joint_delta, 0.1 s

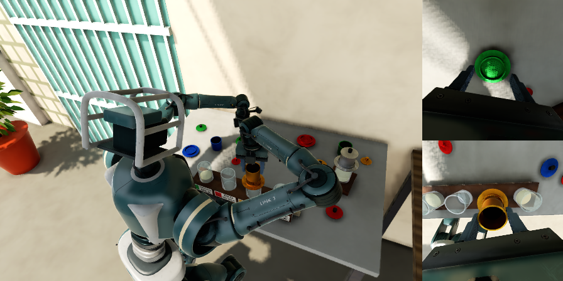R joints 121 39 -104 120 -66 84 46, 358 -124 195, 0 0 -100, 50 -86 0, 57. L joints 95 16 -111 57 -75 77 0, 597 136 50, 0 1 -100, -61 -79 -1, 79. Torso joints 326. Base. Camera -143 -558 964, 45 59 -67, 72 -69 -13

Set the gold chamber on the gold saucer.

R495502497505493495503494 L496498502493503502494524 B500500500
